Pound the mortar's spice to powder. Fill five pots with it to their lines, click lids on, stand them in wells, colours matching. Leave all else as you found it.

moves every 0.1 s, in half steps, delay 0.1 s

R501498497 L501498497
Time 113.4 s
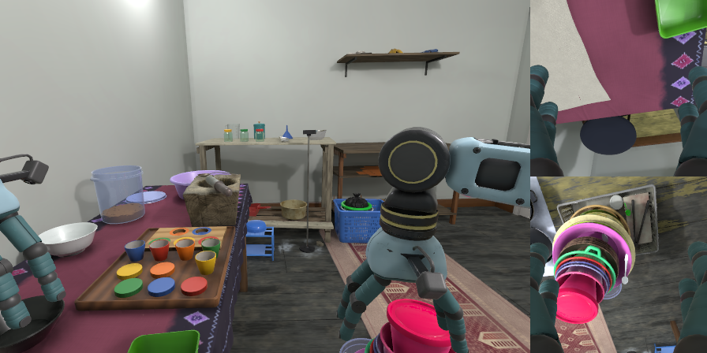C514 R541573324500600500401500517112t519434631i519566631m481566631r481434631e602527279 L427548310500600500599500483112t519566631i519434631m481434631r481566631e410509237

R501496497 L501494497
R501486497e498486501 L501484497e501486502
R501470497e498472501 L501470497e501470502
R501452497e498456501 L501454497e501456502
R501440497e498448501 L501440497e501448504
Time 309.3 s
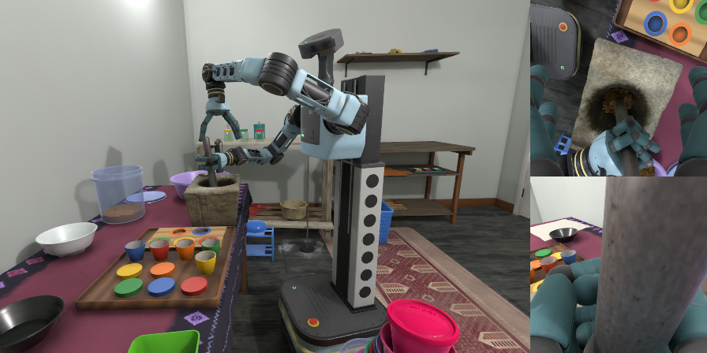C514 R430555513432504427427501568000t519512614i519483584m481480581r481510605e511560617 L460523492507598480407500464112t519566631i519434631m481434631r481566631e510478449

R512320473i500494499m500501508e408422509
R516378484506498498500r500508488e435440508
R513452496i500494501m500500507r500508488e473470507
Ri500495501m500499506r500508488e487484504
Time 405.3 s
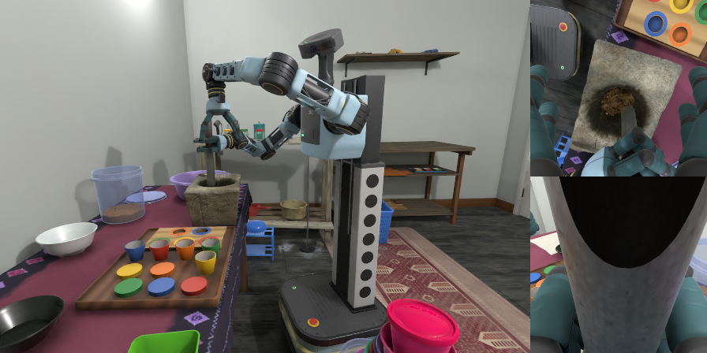C514 R432533508432504427427500568000t519512614i519483584m481480581r481510605e499551616 L460523492507598480407500464112t519566631i519434631m481434631r481566631e510477449

R503580491e530536488
R506712479m500496502e595600450
R521668474e578582460
R535468478e484492495
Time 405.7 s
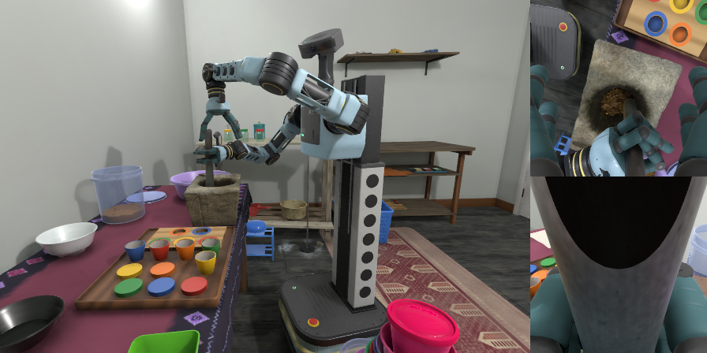C514 R432555506432504426426500568000t519512614i519483584m481480581r481510604e509562611 L460523492507598480407500464112t519566631i519434631m481434631r481566631e510478449

R548422485i500494500r500508488e466472513
R544558488i500494499m500497504e546532487
R547592497e562540497
R543436509i500495501e481476525
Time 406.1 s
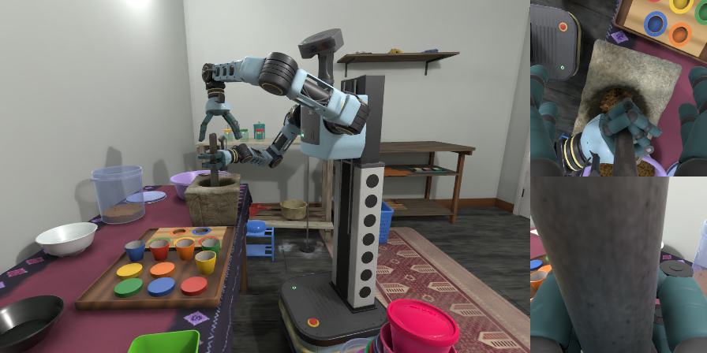C514 R439556504432505427427500568000t519512614i519483584m481480581r481510604e513564610 L460523492507598480407500464112t519566631i519434631m481434631r481566631e510478449

R542414520i500494500e470460543
R535552524e555514520
R531588532i500495501e565518525
R520434536i500496501e475454548
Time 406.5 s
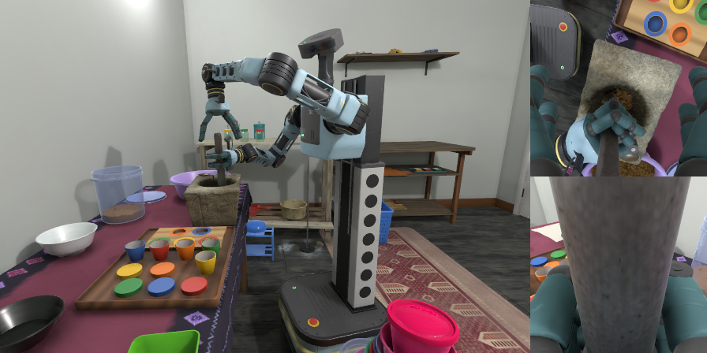C514 R444556507432505427426500568000t519512614i519483584m481480581r481510604e517564615 L460523492508598480407500464112t519566631i519434631m481434631r481566631e510478449

R511408541e454438559
R500548540e534498527
R497608537e558518517
R489472531e478458536
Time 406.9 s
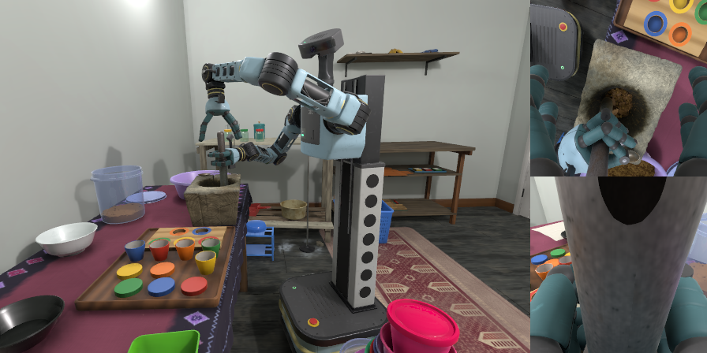C514 R444555514433504426426500568000t519512614i519483584m481480582r481510605e519562620 L459523492508598480407500464112t519566631i519434631m481434631r481566631e510478449

R482390529505500496500r500509488e424416552
R467512527m500497504r500509488e483480520
R469608521m500497504r500509488e530526488
R473518507e480486502
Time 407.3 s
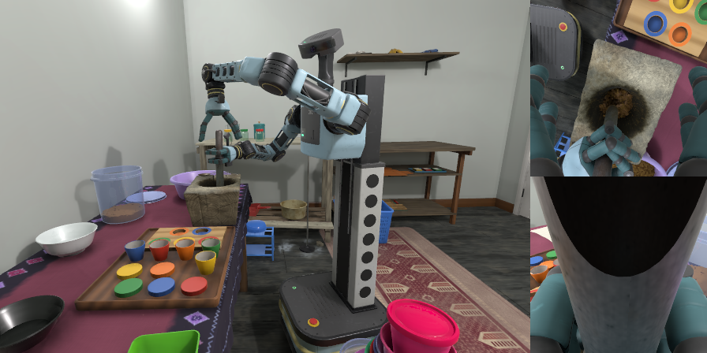C514 R439554518433504426426500567000t519512614i519483584m481479581r481510605e516558623 L459523492508598480407500464112t519566631i519434631m481434631r481566631e510478449

R475382495m500498504e416426519
R469464489i500494499m500498504r500509488e454478494
R469600483e518546452
R481556475i500494500r500509488e493524466
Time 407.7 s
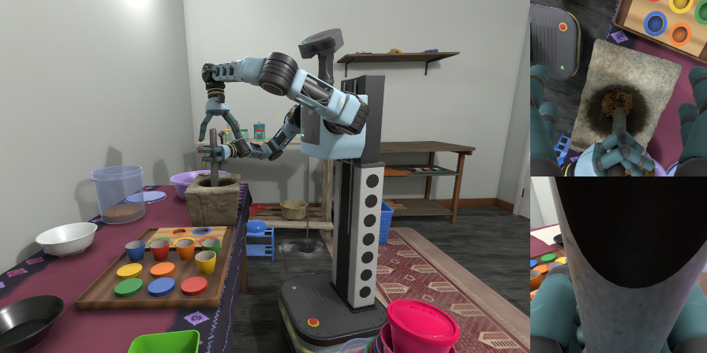C514 R433551516433505426426500567000t519512614i519483584m481479581r481510605e511557621 L459523492508598480407500464112t519566631i519434631m481434631r481566631e510478449

R491398467i500495501e424448493
R496446461i500494499e447476486
R497590459e520546445
R511560461i500494501e511534461
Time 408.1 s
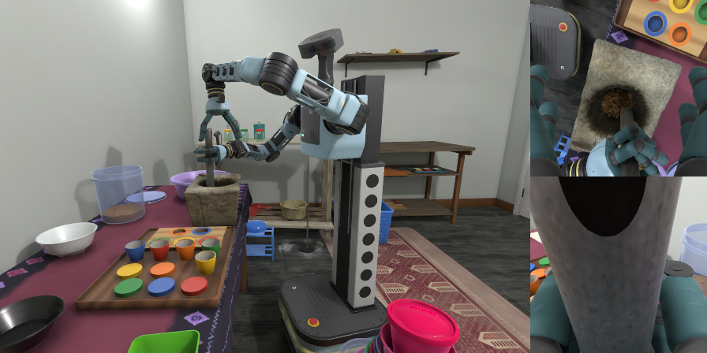C514 R431550511432505426426500568000t519512614i519483584m481480581r481510605e507558616 L460523492507598480407500464112t519566631i519434631m481434631r481566631e510478449

R522406465e446464490
R531442467i500494499m500498505r500509488e468482493
R536586467e547548464
R541562478i500494500e533534485
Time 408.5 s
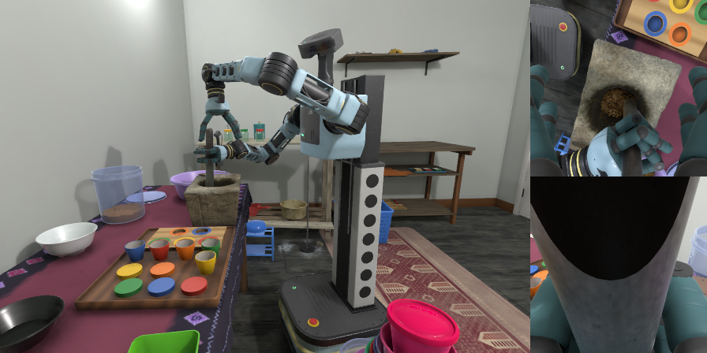C514 R433551505432505426426500568000t519512614i519483584m481480581r481510605e507560612 L459523492508598480407500464112t519566631i519434631m481434631r481566631e510478449

R546404492i500495501e460464513
R544444500i500494499m500498505e485478524
R545586504e569536499
R543560516i500495501e548520518
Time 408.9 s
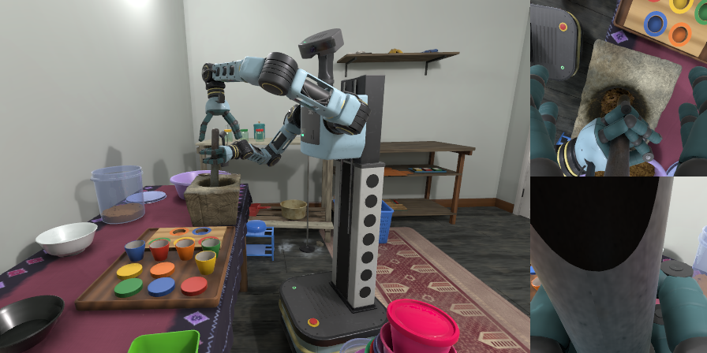C514 R440551504432505427426500568000t519512614i519483584m481480581r481510604e510562612 L459523492508598480407500464112t519566631i519434631m481434631r481566631e510478449

R538402526i500496501m500497504e464452543
R529436533i500495501m500497503e481460550
R524586534i500496501e567520518
R516578537m500496502e552508530
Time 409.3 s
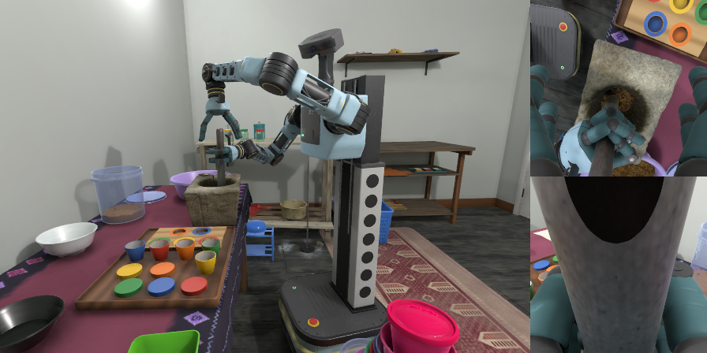C514 R444550509432504426426500568000t519512614i519483584m481480581r481511604e514561617 L459523492508598481407500464112t519566631i519434631m481434631r481566631e510478449

R507416535e456434552
R494418540e449432556
R484564537502500499500m500495501e534506514
R485610532505500496500e550524505
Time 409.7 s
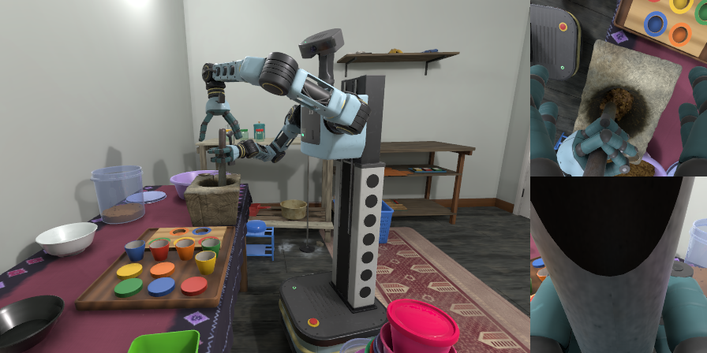C514 R443549515432505426426500568000t519512614i519483584m481480581r481510605e514557623 L459523492508598480407500464112t519566631i519434631m481434631r481566631e510478449

R481470521e469458527
R478382516m500495501r500509488e413410543
R464496514r500509488e470478510
R466612507m500496502r500509488e532542469
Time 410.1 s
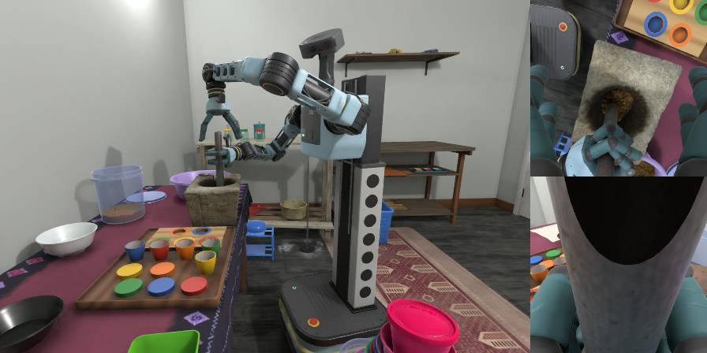C514 R438545517433504426426500568000t519512614i519483584m481479581r481509606e511553625 L459523492508598480407500464112t519566631i519434631m481434631r481566631e510478449

R473538494m500497503e492510482
R481366485e416432506
R489322485i500494499m500497504r500509488e401412517
R499362490m500498504e429430514
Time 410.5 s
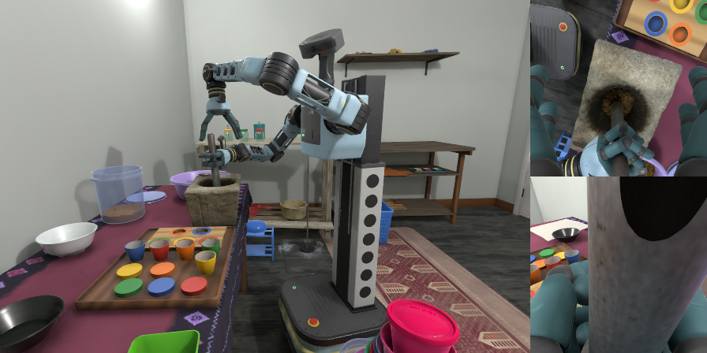C514 R433540516432504426426500568000t519512614i519483584m481479581r481509606e506551623 L459523492508598480407500464112t519566631i519434631m481434631r481566631e510478449

R510440497i500495500m500498505e469464508
Ri500495501e487482504
Ri500496501e490490503
Rm500499506e490490503
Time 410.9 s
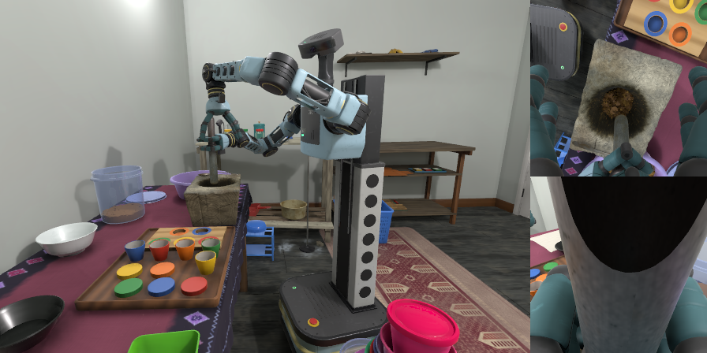C514 R434533516432505426426500568000t519512614i519483584m481479581r481509605e503548624 L460522492507598480407500464112t519566631i519434631m481434631r481566631e510477449

R503496497e490490503
Re490488503
Rr500509488e490488503
Re490488503
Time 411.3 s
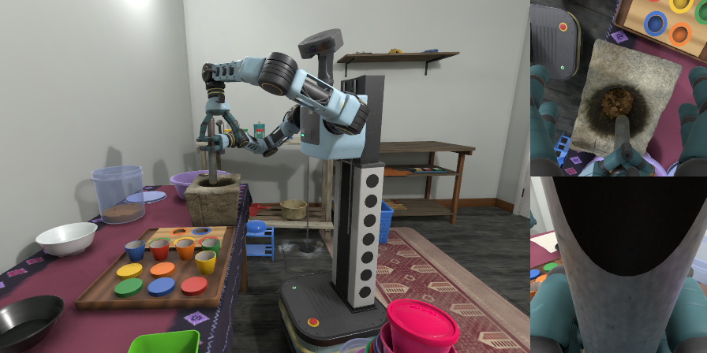C514 R433533516432504426426500568000t519512614i519483584m481480581r481510605e503548624 L459523492508598480407500464112t519566631i519434631m481434631r481566631e510477449

R504494499e490490503
Rm500498505e489488504
R498556494e514522491
R484686484503500497500e566590451
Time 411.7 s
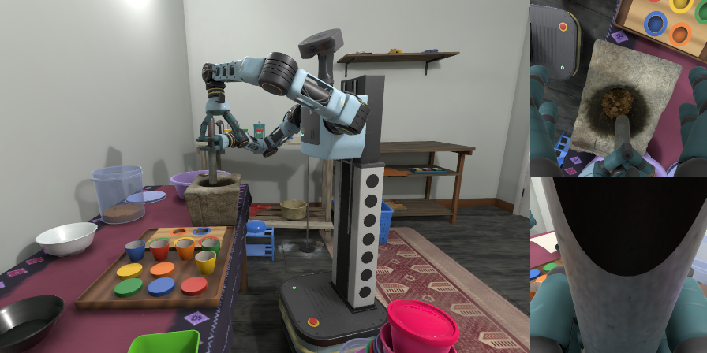C514 R433534516433504426426500567000t519512614i519483584m481480581r481510605e503549623 L460523492508598480407500464112t519566631i519434631m481434631r481566631e510478449

R485694473e563592442
R495514466m500498504e479506473
R509414462i500495501e437458493
R510524459i500494499m500497504e493516466
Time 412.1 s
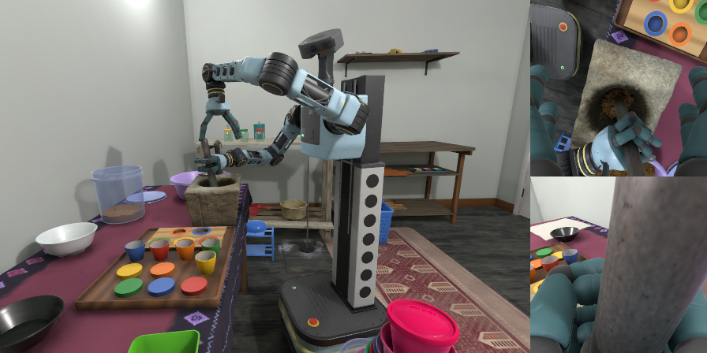C514 R430547511433503426426500568000t519512614i519483584m481480581r481510605e506557617 L459523492508598480407500464112t519566631i519434631m481434631r481566631e510478449

R521600460e534548455
R529476467i500495501m500497503e480498483
R538404475i500494499m500497504r500509488e453464505
R538520480m500498505e523520486
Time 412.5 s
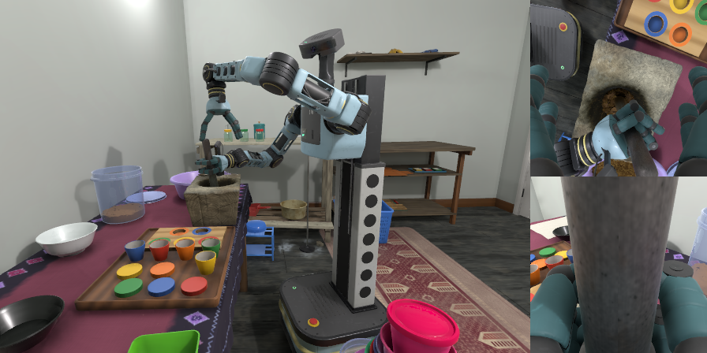C514 R434547505432505426426500568000t519512614i519483584m481480581r481510605e506559612 L459523492508598480407500464112t519566631i519434631m481434631r481566631e510478449

R546596485e562546482
R546474498i500495501e499494511
R545400511m500498504e463458535
R538520519i500494500e535506522
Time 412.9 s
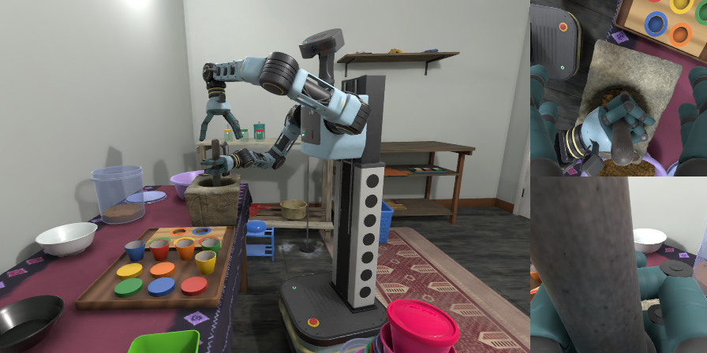C514 R440547504432504427426500568000t519512614i519483584m481480581r481511604e509561613 L460523492507598481407500464112t519566631i519434631m481434631r481566631e510478449

R540594525i500495501m500497504e571528517
R529470531i500496501e498476540
R524394536504500499500m500496503e455438555
R508510539502500499500m500496502e518486536
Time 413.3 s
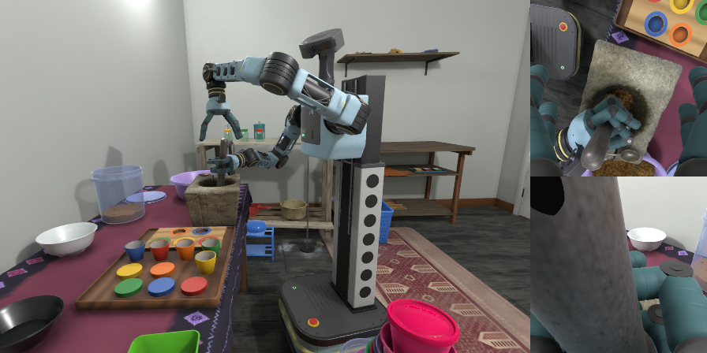C514 R444547509432504426426500568000t519512614i519483584m481480581r481511604e512560618 L460523492507598481407500464112t519566631i519434631m481434631r481566631e510478449

R506610538e569522518
R496508535e503476535
R491380532m500495501e429416552
R474470531m500495501r500509488e469460535
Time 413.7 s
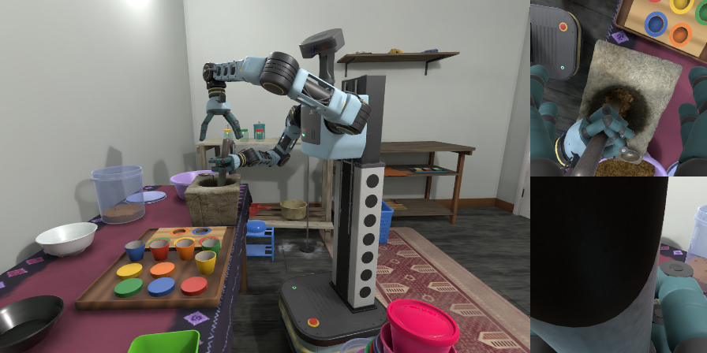C514 R444549515432504427427500568000t519512614i519483584m481480581r481510605e515558623 L460523491507598481407500464112t519566631i519434631m481434631r481566631e510478449

R473608528m500495501r500509488e541526491
R476570516e513508500
R477398505r500509488e423424527
R471414501m500496502r500509488e422432525
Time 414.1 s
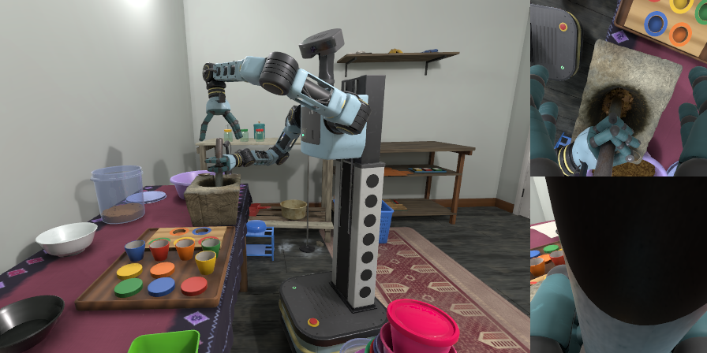C514 R438552517432504427426501568000t519512614i519483584m481479581r481509606e514557623 L460522492507598481407500464112t519566631i519434631m481434631r481566631e510478449

R463564497e498518475
R473604488r500509488e514540466
R482456476m500497503e450472489
R490396470i500495500m500497504e423446497
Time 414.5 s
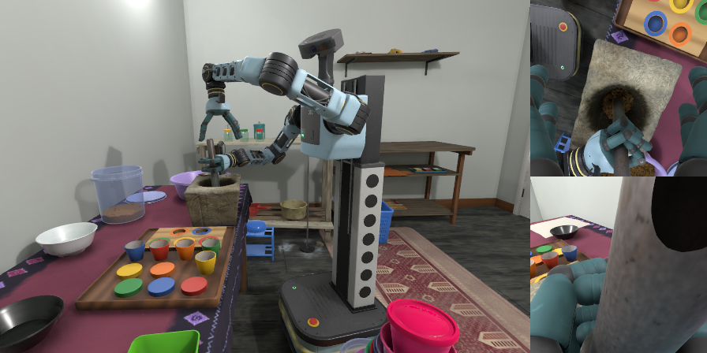C514 R433554516432505427426501568000t519512614i519483584m481479581r481509606e511557621 L460522492507598480407500464112t519566631i519434631m481434631r481566631e510478449

R484526463i500494499m500498504e491522459
R496604461m500498505e526556445
R509476462i500495501e471496474
R521404462r500509488e441460494
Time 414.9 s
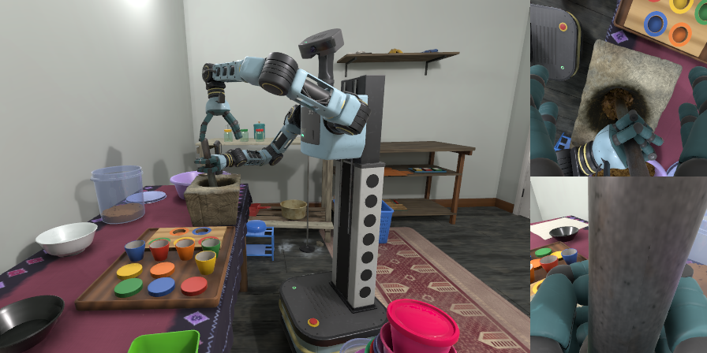C514 R431555510432505427427500568000t519512614i519483584m481479581r481510605e508559615 L460522492507598480407500464112t519566631i519434631m481434631r481566631e510478449

R523520461i500494499m500499506e507522470
R533596466e547552462
R539474479i500495501e489498493
R547402489i500494499r500509488e459462517
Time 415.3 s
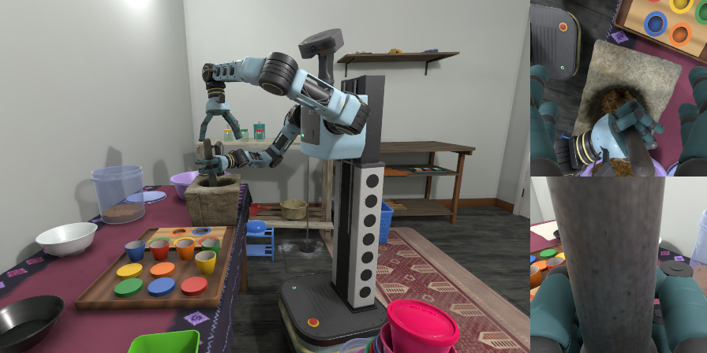C514 R435554505432506427427500568000t519512614i519483584m481480581r481510604e508561611 L460522492507598480407500464112t519566631i519434631m481434631r481566631e510478449

R542520495m500498505e530518501
R547596502e568542497
R542472512i500495501e500488525
R541398523i500496501m500497504e460448544
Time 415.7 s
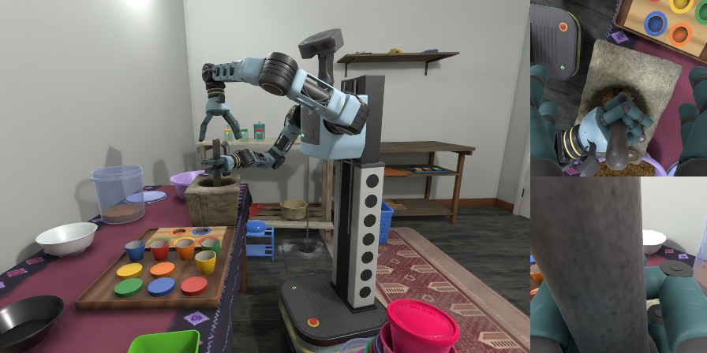C514 R441554505432505427427500568000t519512614i519483584m481480581r481511604e512563613 L460522492507598480407500464112t519566631i519434631m481434631r481566631e510478449

R530510528m500496503e525494532
R529608533m500496502e576526520
R516490537e505474542
R508394539m500495501e447426557
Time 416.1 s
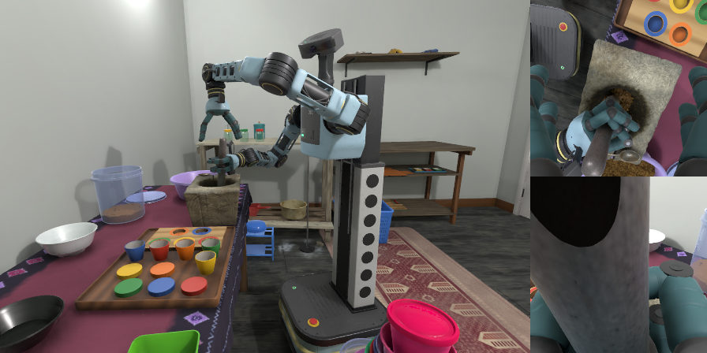C514 R445555510432505427427500568000t519512614i519483584m481480581r481511605e516562618 L460522492507598481407500464112t519566631i519434631m481434631r481566631e510478449

R494494540e500474538
R493610536e561524508
R486532530e507486523
R484364522e416404546
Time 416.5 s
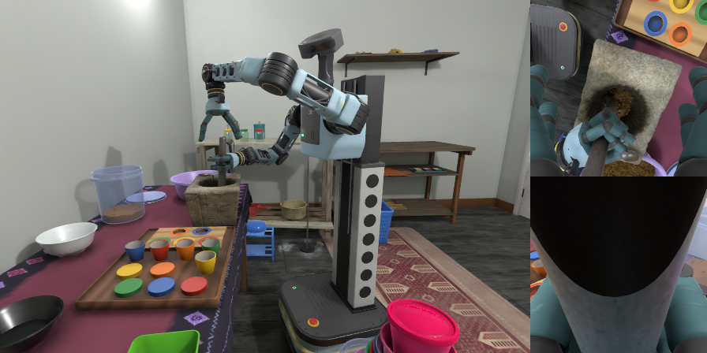C514 R443554515433503426426500567000t519512614i519483584m481479582r481509606e518560622 L460522492507598480407500464112t519566631i519434631m481434631r481566631e510477449

R485326519m500495501r500509488e394384551
R497362511m500495501r500509488e419406536
R508440506507500496500e462450519
Rm500496502e482476508
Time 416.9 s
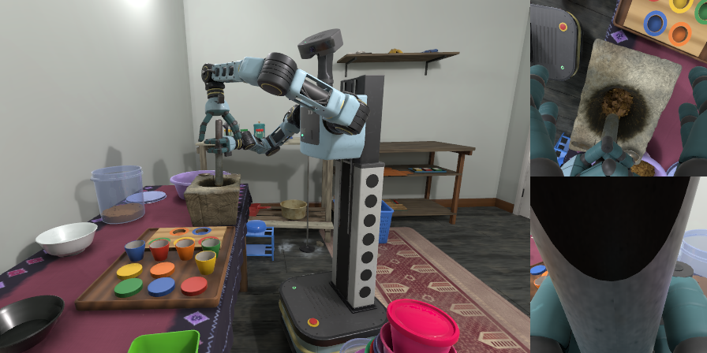C514 R441534518432504427427500568000t519512614i519483584m481479581r481509606e506546628 L459523492508598480407500464112t519566631i519434631m481434631r481566631e510478449

Re489486504
Rm500496503e492490502
Rm500497503e492490502
Re492490502
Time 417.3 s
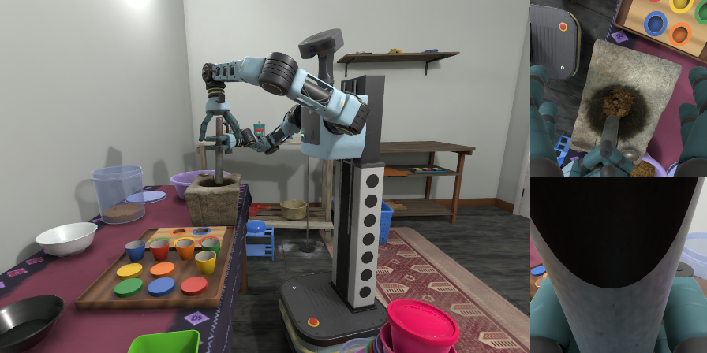C514 R441533518432504427426500568000t519512614i519483584m481479581r481509606e505546628 L459523492508598480407500464112t519566631i519434631m481434631r481566631e510478449

Rm500497504e490488503
Re489488504
Rm500498505e489488504
R496552499e516520497
R480676504503500497500e574586468
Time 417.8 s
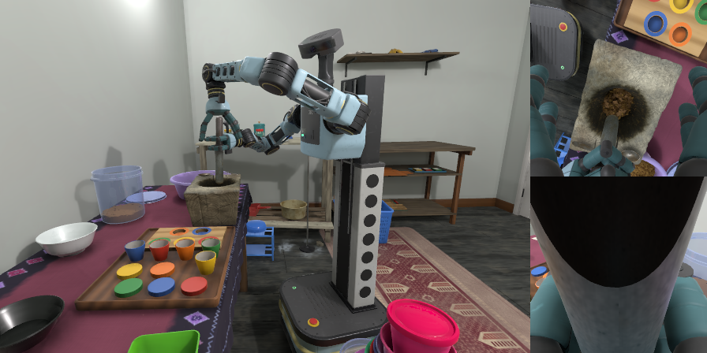C514 R441533518432504427426500568000t519512614i519483584m481479581r481510606e506547628 L460523492508598480407500464112t519566631i519434631m481434631r481566631e510478449

R474710504e590604454
R477560499e506518486
R480392492e426438511
R474468483i500494499m500499505e453480492
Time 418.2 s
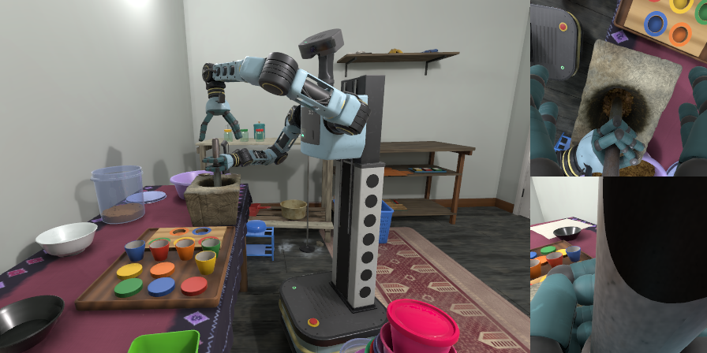C514 R436553518432504426426501568000t519512614i519483584m481479581r481510606e512555623 L460522492507598480407500464112t519566631i519434631m481434631r481566631e510478449

R474604477e517548448
R484558469i500495501e495526464
R495400464m500498505e426450492
R502446460i500494499m500498504r500509488e449476485
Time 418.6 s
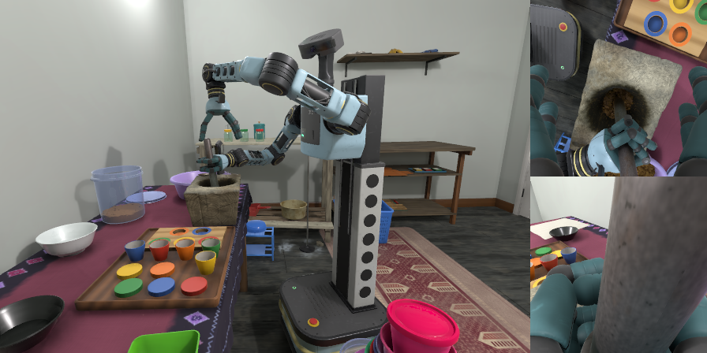C514 R431554514432505427426501568000t519512614i519483584m481480581r481510605e508557618 L460522492507598480407500464112t519566631i519434631m481434631r481566631e510478449

R504590459e523546448
R517564463i500494500m500497504e514534464
R529410467i500495501m500497503e449464493
R535446472i500494499m500498505r500508488e472482498
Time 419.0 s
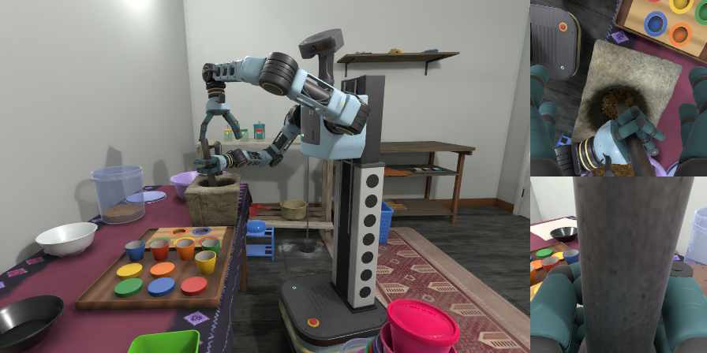C514 R432555508432505427427500568000t519512614i519483584m481480581r481511605e507559613 L460522492507598480407500464112t519566631i519434631m481434631r481566631e510478449

R539588473e553548468
R543562484i500494500m500497504e536532488
R547402497i500495501m500497503e464464518
R544444507i500494499m500498504r500508488e486476530
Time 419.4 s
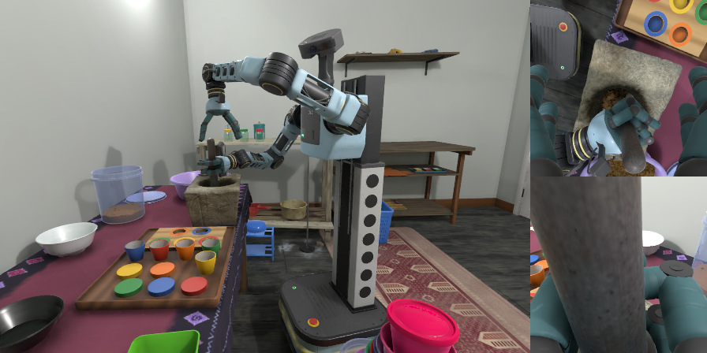C514 R437555504432506427427500568000t519512614i519483584m481480581r481511604e509561612 L460522492507598480407500464112t519566631i519434631m481434631r481566631e510478449

R545586511i500495501e570534503
R540560521m500497504e547516523
R533402529i500496501m500497503e460446546
R522438537m500496503e477456554
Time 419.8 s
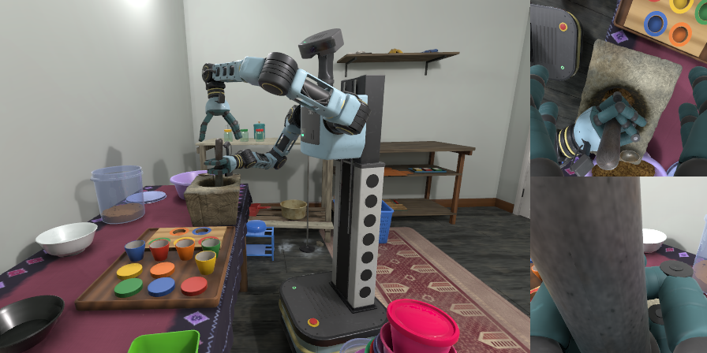C514 R443555506432505427427500568000t519512614i519483584m481480581r481511604e513562615 L460522492507598481407500464112t519566631i519434631m481434631r481566631e510478449

R518586536m500496502e565518519
R510578539e549508528
R502414537e455432550
R489418537m500495501e448432553
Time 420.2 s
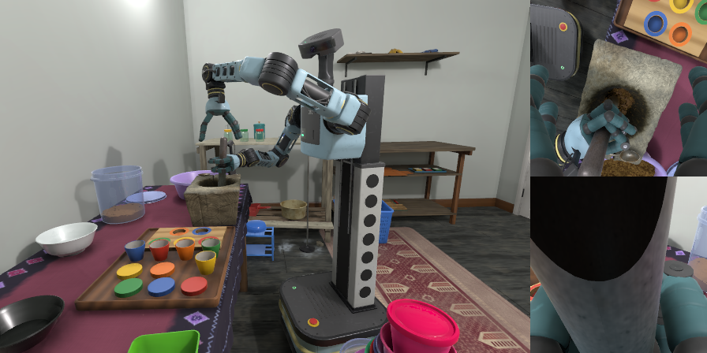C514 R445555512432504426426500568000t519512614i519483584m481479582r481510605e516560621 L460522492507598481407500464112t519566631i519434631m481434631r481566631e510478449

R479566534r500509488e528506510
R481608527e547530497
R478462517m500496502e468464519
R475390512m500496503r500509488e421422534
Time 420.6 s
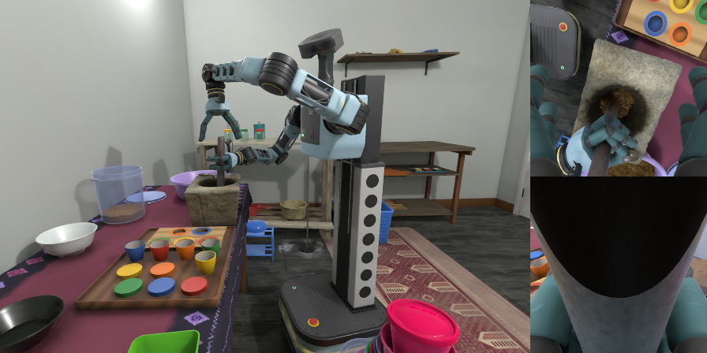C514 R441554517433503426426501567000t519512614i519483584m481479582r481509606e517559623 L460522492507598480407500464112t519566631i519434631m481434631r481566631e510478449

R463512508m500497503r500509488e477488499
R468608500r500509488e521536468
R475516487m500498504e474496485
R483378478m500498505e415436504
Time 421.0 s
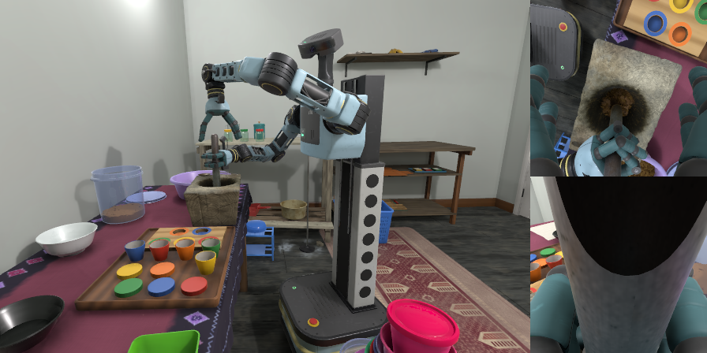C514 R435555518432504427427501568000t519512614i519483584m481479581r481509606e514558621 L460523492507598480407500464112t519566631i519434631m481434631r481566631e510477449

R479460469i500494499e454486481
R483600466m500498505e521554443
R496550461i500494500m500499505e498530461
R511404461i500495501m500499506e435460487
